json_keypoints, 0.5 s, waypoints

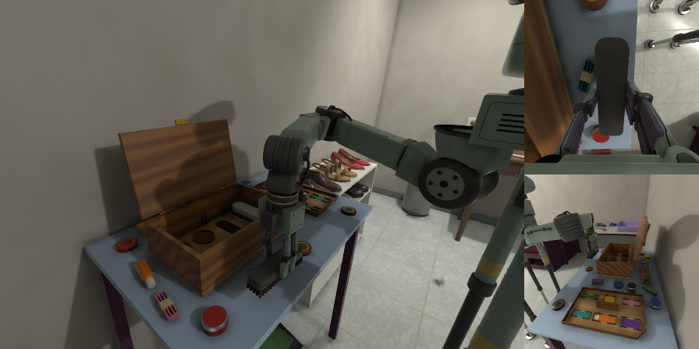R 478 281 81, 0 1 -100, -100 0 0, 43. Base. Camera 218 643 456, 61 -70 -36, -75 -66 3
{"arm": {"points": [478.2, 280.1, 201.2, 509.9, 280.8, 81.2, 446.8, 281.1, 81.2]}, "base": [0.0, 0.0, 0.000]}

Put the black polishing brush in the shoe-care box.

{"arm": {"points": [557.1, 247.3, 283.7, 582.3, 238.9, 163.6, 532.9, 260.6, 163.8]}}
